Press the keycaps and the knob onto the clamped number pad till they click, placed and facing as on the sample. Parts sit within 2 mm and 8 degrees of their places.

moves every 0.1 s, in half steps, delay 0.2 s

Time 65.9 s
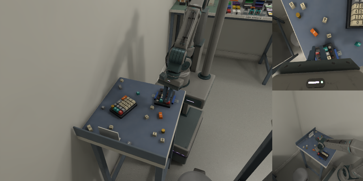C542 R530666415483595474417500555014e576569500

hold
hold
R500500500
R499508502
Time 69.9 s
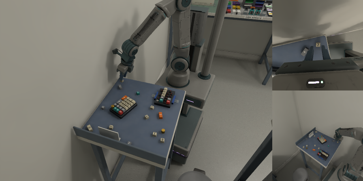C542 R468673472474595516552500585027e551569498

hold
hold
R501508498
R501512498
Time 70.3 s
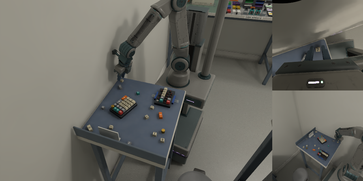C542 R466675473475595518558500581027e545570499

R500510500
hold
hold
R501500498500500500473
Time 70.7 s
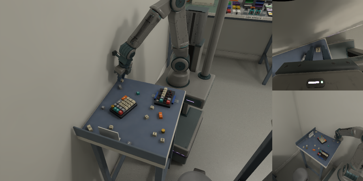C542 R466676473475595518558500581027e543570499

hold
hold
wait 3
R500466500
R504438498500496500500
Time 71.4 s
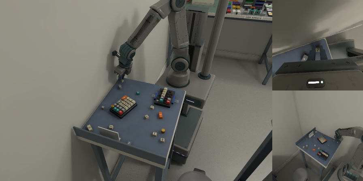C542 R466677473475595518558500581014e543570499

R520440486500482500500
R538466472501466498500
R568486450501444498500
R595496431501426498500
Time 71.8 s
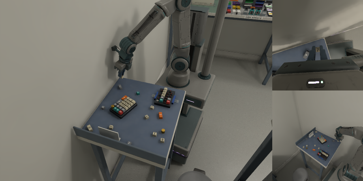C542 R467668473474595517556500583014e552569498

R611500420498418499500e616508486
R612502418498416499500e603512504
R612502418499416497500e582514523
R615500418499416497500
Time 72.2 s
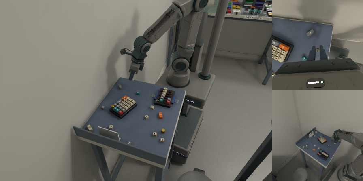C542 R486665459469595503508500600014e573569494

R615500418499416497500
R616502420499416497500
R616506420499416497500
R611508424501418498500
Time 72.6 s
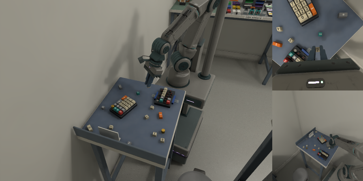C542 R510665442473595485450499587014e587571501

R588508439501432498500
R560506459499452497500
R531504479499474497500
hold
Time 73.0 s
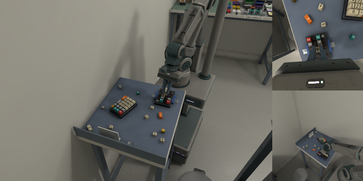C542 R532667427485595473412499547014e585571508

R501500498500498500500
hold
hold
R498510499500502500500
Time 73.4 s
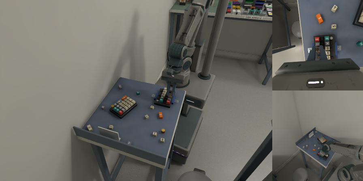C542 R536667425489595471407500536014e583571508

R498520499
R498522499500502500500
R500518500
R500518500
R500524500
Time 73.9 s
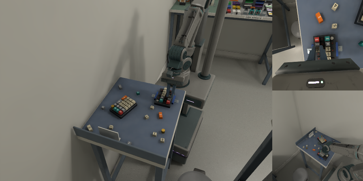C542 R536670424489595472407500537014e581570507

R500524500
R500522500
R500510500
R500498500e508502498
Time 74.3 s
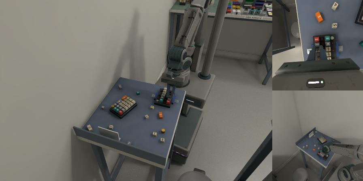C542 R536671425488595471407500537014e581570506

R500496500
hold
hold
R500494500500500500510
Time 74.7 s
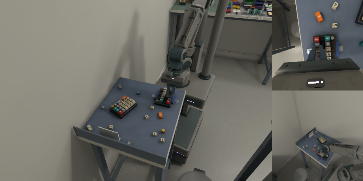C542 R536671424488595472407500537014e582570506

R500494500500500500507
R500498500
hold
hold
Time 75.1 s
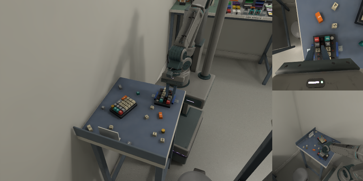C542 R536670424488595471407500537021e582570506

hold
R500484500
R498470499500498500506
R495472492500480500500
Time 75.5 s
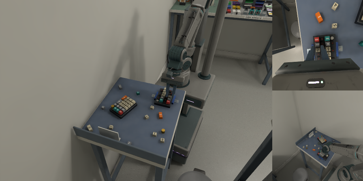C542 R536670424488595472407500537021e582570506

R488486486500458500500
R474494473500434500500
R468498464501414498500
R462500458499404497500
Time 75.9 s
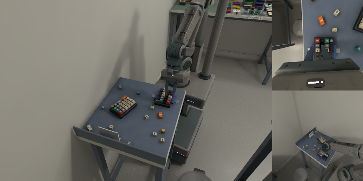C542 R534665423493595470403500523027e580570507

R461500460498402499500
R460500462499402502500
R459500464500402500500
R458500465500402500500
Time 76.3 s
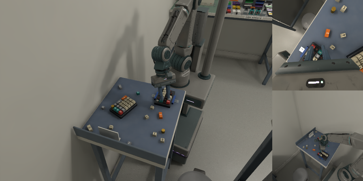C542 R527665415513595472409500459027e562568497

R458500465498402499500e414524437
R458500465498402499500
R452504467500404500500
R454522468500404500500
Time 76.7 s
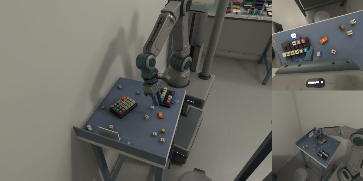C542 R519665407528595487458500409027e544572483

R457542467500406500500
R464548474498422499500
R475540483498444499500
R488522493499470502500
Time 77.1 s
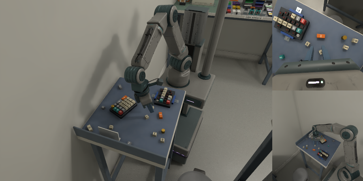C542 R509670400530595509526501404027e528581469

hold
hold
R499498502
hold
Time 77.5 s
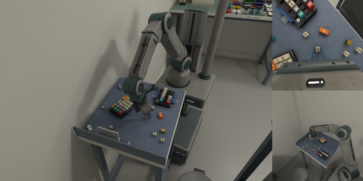C542 R506675398527595516551500414027e523586463

hold
R500506500
R500512500
hold
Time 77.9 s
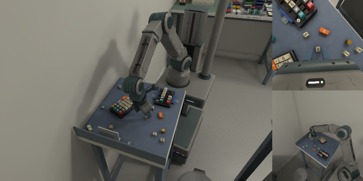C542 R506675398526595516551500414027e523585464

hold
hold
R500500500500500500473
hold
hold
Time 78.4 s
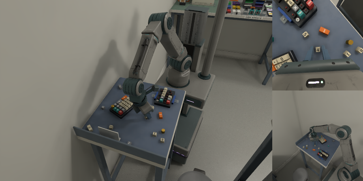C542 R506677398526595516551500414027e522586463

hold
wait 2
R500466500
R502434501500504500500
R509438508500520500500
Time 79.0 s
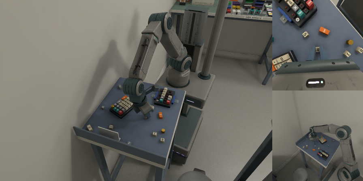C542 R506677398526595516551500414014e522586463

R520464514500540500500
R532486524500566500500
R545494534500586500500
R550500542500594500500
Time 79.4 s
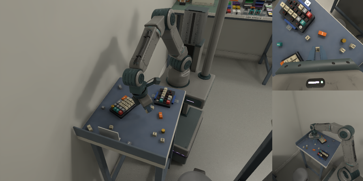C542 R507666399528595512538500407014e527581468

R548500541500596500500
R545500541500596500500
R545500541500596500500
R544500543500596500500
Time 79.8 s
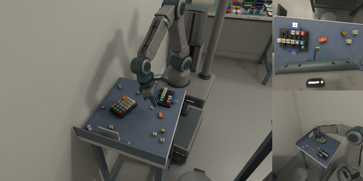C542 R517665407529595492473500404014e541573481

R544500543500596500500
R543500545500596500500
R543502545500596500500
R540504545502596501500
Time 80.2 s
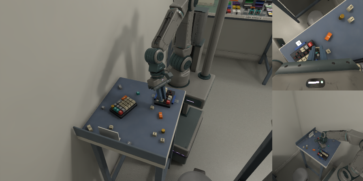C542 R526665416517595474417499444014e560568496

R538506546503594499500e599518548
R529508536501578498500e587520529
R519508526500556500500e557516518
R509504512500530500500
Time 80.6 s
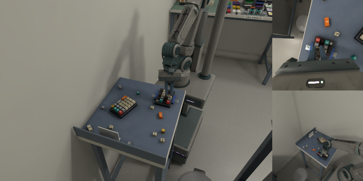C542 R535666426496595469401500510014e581570509

hold
hold
hold
R500510500500504500500
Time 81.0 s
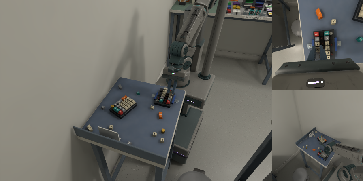C542 R537667429489595471407500536014e589572512

R500520500500506500500
R498522499
R500518500
R500520500
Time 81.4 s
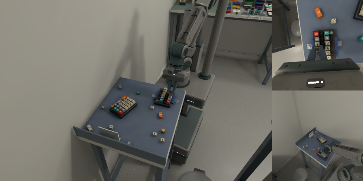C542 R537669429488595471407500538014e588572511

R500522500
R500524500
R500520500
R500508500
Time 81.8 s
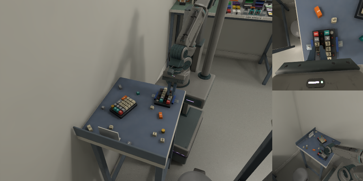C542 R537671429488595471408500538014e587571510

R500498500
R500494500
hold
hold
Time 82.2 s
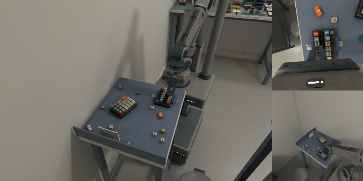C542 R537671429488595471408500538014e587572510

R500494500500500500510
R500494500500500500507
hold
hold
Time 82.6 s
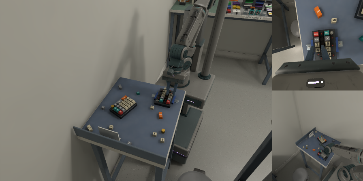C542 R537670429488595471408500538022e587572510

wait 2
R500486500
R499472497500500500506
R490472482500498500500
R476484458
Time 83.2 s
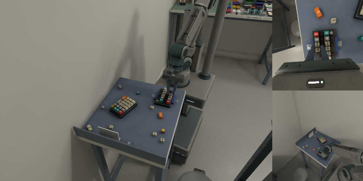C542 R537669429488595472408500538021e588572510

R458494426500496500500
R446498400500494500500
R436500385500492500500
R435500384498492499500
